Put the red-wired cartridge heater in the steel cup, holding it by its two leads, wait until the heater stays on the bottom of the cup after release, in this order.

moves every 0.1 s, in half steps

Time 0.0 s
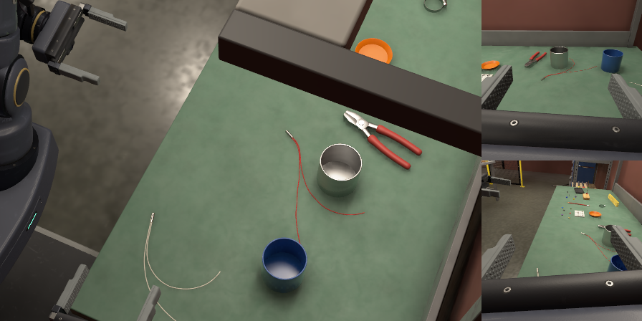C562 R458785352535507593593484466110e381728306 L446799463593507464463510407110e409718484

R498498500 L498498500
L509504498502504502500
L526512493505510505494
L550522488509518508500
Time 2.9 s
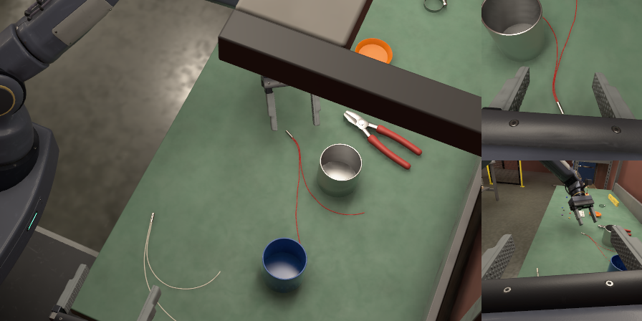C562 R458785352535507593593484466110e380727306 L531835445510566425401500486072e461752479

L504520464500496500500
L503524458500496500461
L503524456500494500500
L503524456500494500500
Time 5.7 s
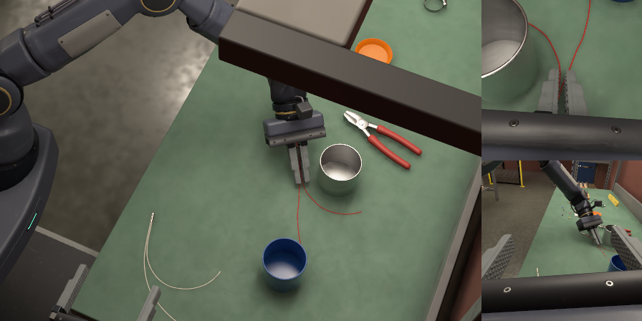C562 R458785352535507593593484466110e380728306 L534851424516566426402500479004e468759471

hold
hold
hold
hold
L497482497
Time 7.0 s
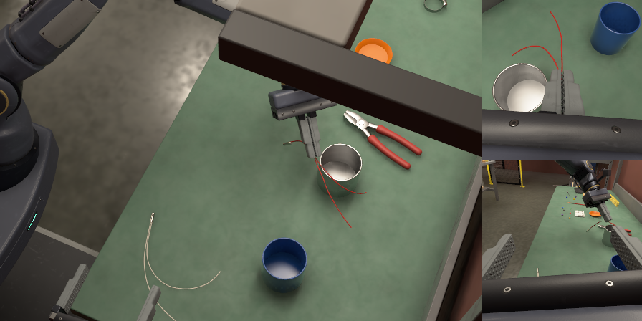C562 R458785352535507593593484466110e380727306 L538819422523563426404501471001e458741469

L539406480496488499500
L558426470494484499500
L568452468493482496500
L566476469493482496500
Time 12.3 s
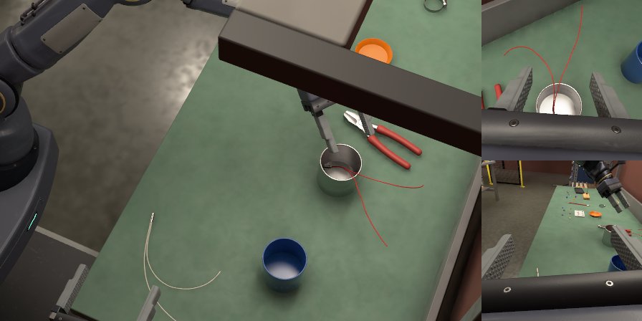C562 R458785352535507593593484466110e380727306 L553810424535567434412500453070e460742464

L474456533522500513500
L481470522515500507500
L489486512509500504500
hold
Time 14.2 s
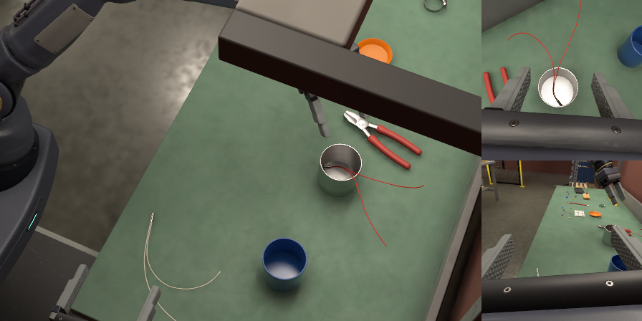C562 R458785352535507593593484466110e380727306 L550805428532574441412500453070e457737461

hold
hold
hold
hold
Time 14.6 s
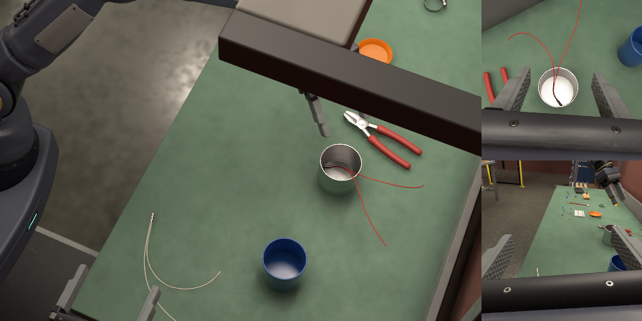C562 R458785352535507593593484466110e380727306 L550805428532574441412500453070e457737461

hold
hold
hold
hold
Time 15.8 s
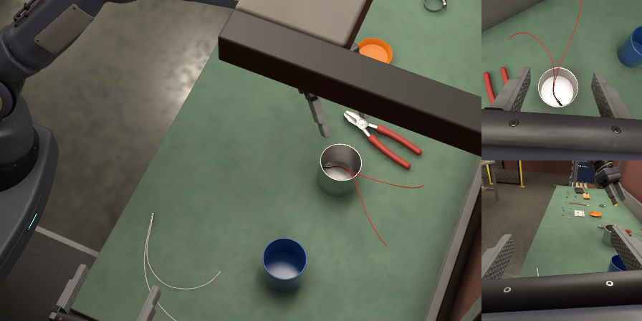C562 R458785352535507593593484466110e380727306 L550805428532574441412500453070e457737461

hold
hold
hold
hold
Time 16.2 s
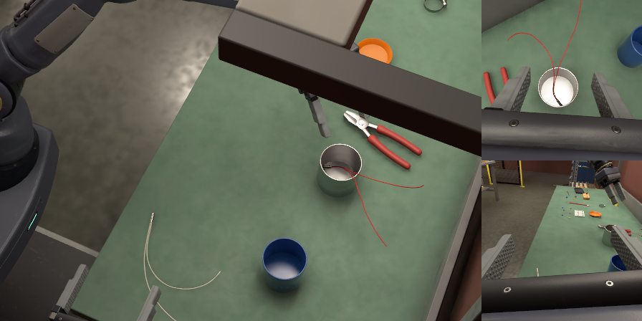C562 R458785352535507593593484466110e380727306 L550805428532574441412500453070e457737461

hold
hold
hold
hold
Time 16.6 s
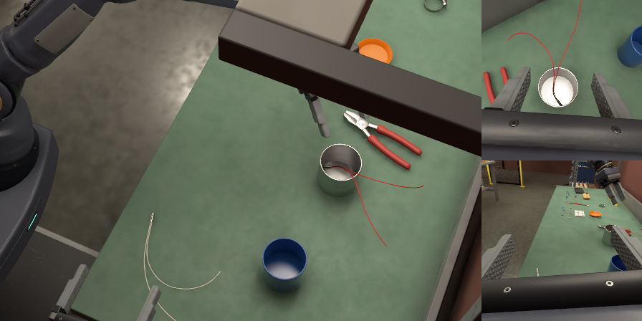C562 R458785352535507593593484466110e380727306 L550805428532574441412500453070e457737461

hold
hold
hold
hold
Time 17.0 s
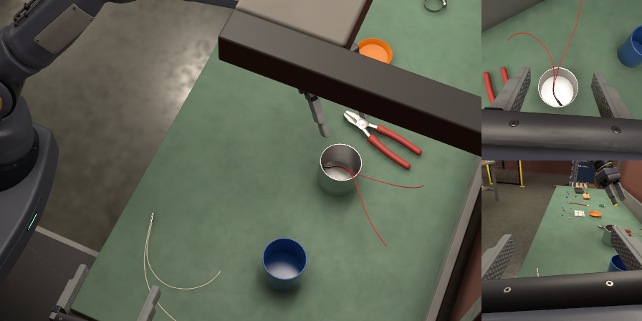C562 R458785352535507593593484466110e380727306 L550805428532574441412500453070e457737461

hold
hold
hold
hold
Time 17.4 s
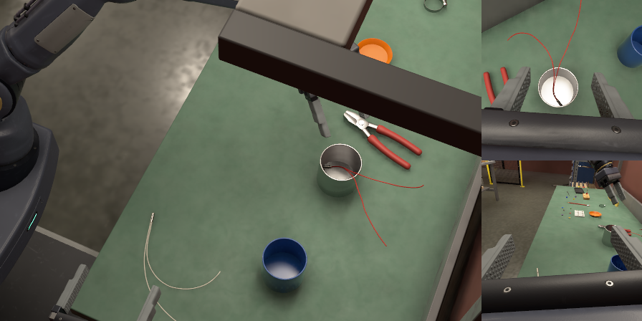C562 R458785352535507593593484466110e380727306 L550805428532574441412500453070e457737461

hold
hold
hold
hold
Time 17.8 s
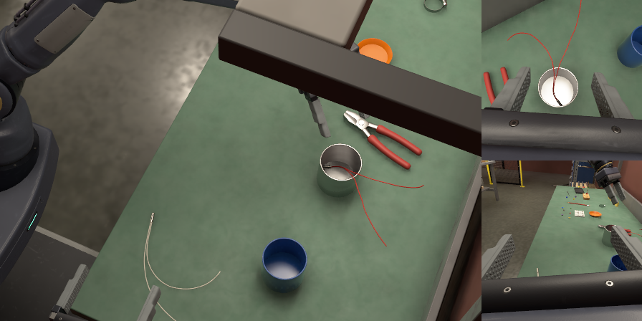C562 R458785352535507593593484466110e380727306 L550805428532574441412500453070e457737461

done
